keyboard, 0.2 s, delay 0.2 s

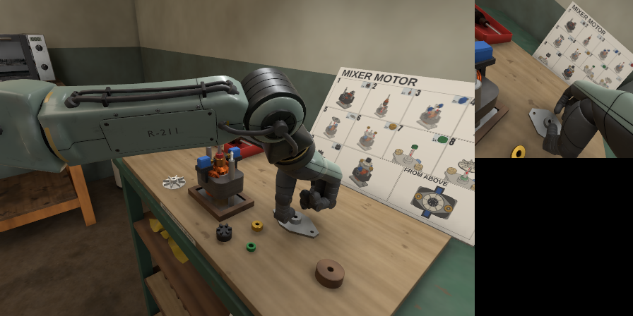R 121 309 401, -1 100 0, 77 1 63, 13, tips 22 34 129, 23 79 130, 8 52 89, -13 48 80. Camera 350, 1 43 90, 100 -2 0

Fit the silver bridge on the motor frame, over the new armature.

> f3 z4 thumb 0 -3 0 index -1 4 0
